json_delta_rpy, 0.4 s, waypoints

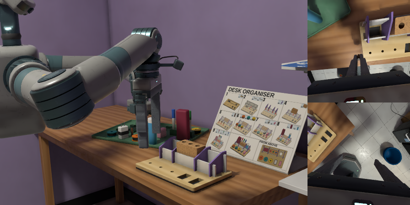R 349 -481 971, 0 0 -100, -63 -78 0, 128. L 503 -45 815, -1 0 -100, 26 -97 -1, 10. Base. Camera -55 -1407 1269, 40 89 -20, 91 -42 -4

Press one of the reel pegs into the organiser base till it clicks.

{"right": {"position": {"x": -0.2, "y": 0.8, "z": 0.4}, "rotation": {"roll": 0.2, "pitch": 0.3, "yaw": 0.7}}, "left": {"position": {"x": 4.0, "y": -56.5, "z": -20.9}, "rotation": {"roll": -0.5, "pitch": -0.4, "yaw": 0.0}, "grip": 0.00}, "base": {"forward": 0.0, "left": 0.1, "turn_left": 0.0}}
